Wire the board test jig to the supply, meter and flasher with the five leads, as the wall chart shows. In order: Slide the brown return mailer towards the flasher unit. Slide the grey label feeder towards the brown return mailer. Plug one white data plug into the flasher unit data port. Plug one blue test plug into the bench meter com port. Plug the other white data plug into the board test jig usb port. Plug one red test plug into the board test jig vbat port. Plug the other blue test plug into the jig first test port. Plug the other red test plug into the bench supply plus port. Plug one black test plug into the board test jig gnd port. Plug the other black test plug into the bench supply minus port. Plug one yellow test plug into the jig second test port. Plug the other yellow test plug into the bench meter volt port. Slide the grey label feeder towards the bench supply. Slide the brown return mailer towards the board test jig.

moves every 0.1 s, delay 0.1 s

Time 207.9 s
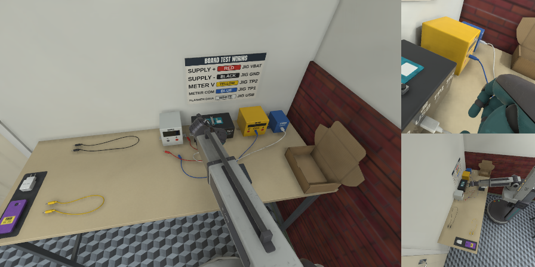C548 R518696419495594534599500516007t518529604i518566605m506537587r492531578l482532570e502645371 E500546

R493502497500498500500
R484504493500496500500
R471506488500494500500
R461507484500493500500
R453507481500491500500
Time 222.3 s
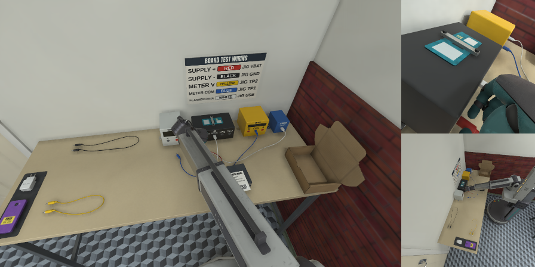C548 R493706427492596526596501529001t518532604i519563605m507533579r492529571l482531562e482654381 E500546

R503484489501500500500r500502505l500501507
R504484482503500501500m500501503
R505484476505500501500m500501502
R505487478504500501500l500501502
R504492484503500501500
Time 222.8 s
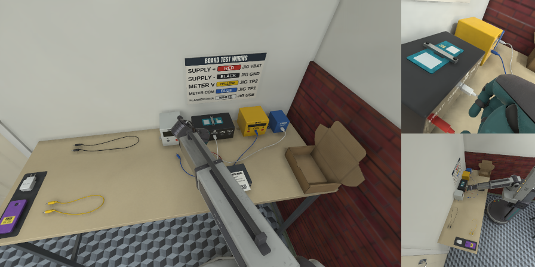C548 R495698420491595530596500529006t517530604i518566605m507536586r492531578l482532569e485647371 E500546

R502497492
R501499498l500500501
R501500501
hold
hold
hold
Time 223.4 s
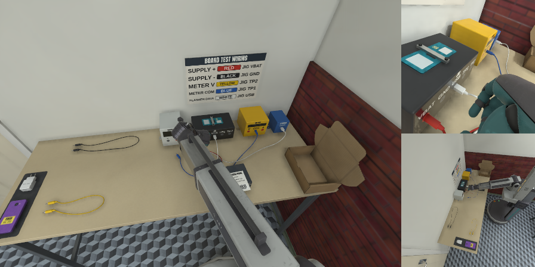C548 R495695415490594533596500529007t517529604i518566605m507536586r492531578l482532570e486645365 E500546

R496502497500499500500
R489505492500497500500
R480508487500495500500
R473509483500493500500
R466510478500491500500
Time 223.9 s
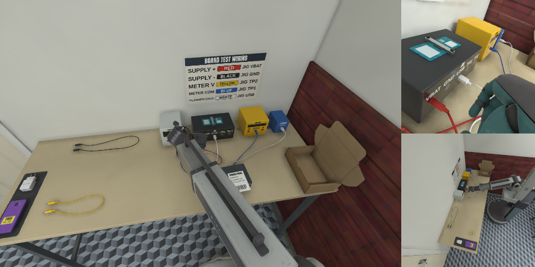C548 R489698411488594533594500534007t517529604i518566605m507536586r492531578l482532570e482647361 E500546

R464512476499490500500
R468515479499491500500
R474517484500493501500
R482516489500496501500
R490512493499497501500
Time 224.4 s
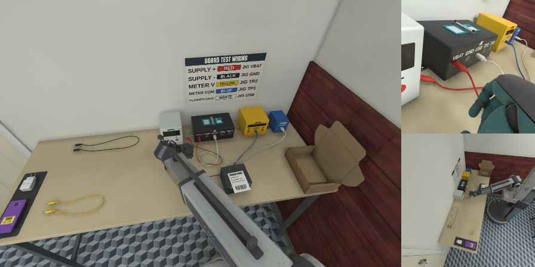C547 R471706400484594531588499548007t517529604i518566605m507536586r492531578l482532570e472653349 E500546

R496506497
hold
R501500501500500500500
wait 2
R498504505500498500500
R494508509500496500500
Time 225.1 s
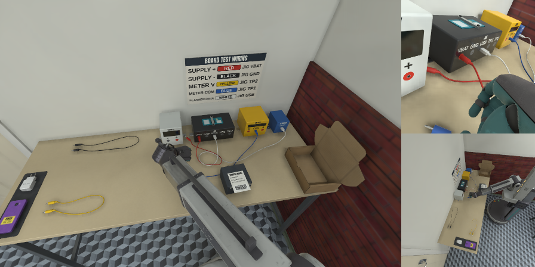C547 R469708398483594530587500550007t517529604i518566605m507536586r492531578l482532570e470655347 E500546

R492511512500494500500
R492513513500493500500
R494513509500495501500
R497513505500497501500
R500513502
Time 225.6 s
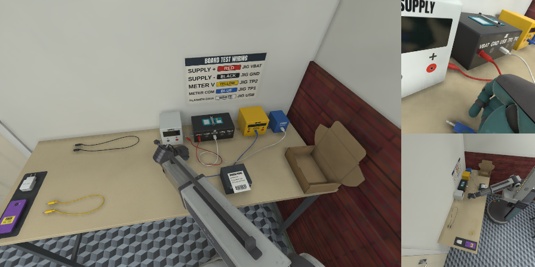C548 R465714403480594528582500558007t517529604i518566605m507536586r492531578l482532570e469661351 E500546

R501511501
R501506500
hold
Rt500503501i500498501
Rt499504501i500497501
Ri500496501
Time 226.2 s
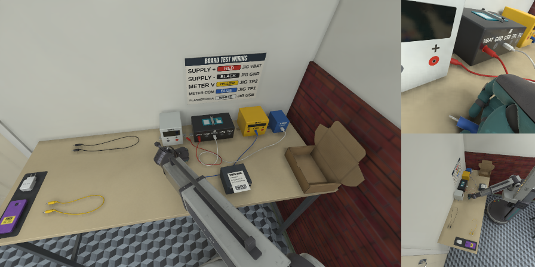C547 R465718404480594528581500559006t518530603i518565604m507536587r492531578l482532570e469664352 E500546

Rt499503500i500496500
Ri500496500
Rt499502501i500496500
Rt499502501i500496500
Rt499499501i500499500
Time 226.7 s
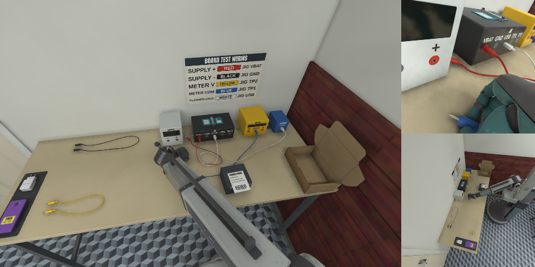C547 R465718404480594528581500559000t518534603i519559604m507536587r492531578l482532570e469664352 E500546

Rt500501500i501498499m500499498r500499497l501500498
Rt500502499m500498496r500499496l501499496
Rt500504499i501497498m500498496r500499496
Ri500496499m500498496r500499496l501499496
Rm500498496r500499496l501500496
